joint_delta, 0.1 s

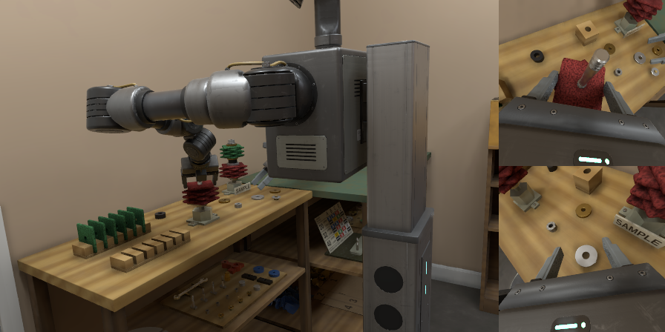R joints 79 75 -115 115 -10 -1 -111, 487 -334 58, 50 57 -65, 75 -66 0, 74. L joints 89 17 -103 117 -46 -41 -49, 520 -33 131, 50 -50 -71, -70 -71 0, 85. Torso joints 720. Base. Camera -313 910 418, 55 -82 -19, -84 -55 -6

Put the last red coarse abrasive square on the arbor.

L493500498496506496491525 B500500500
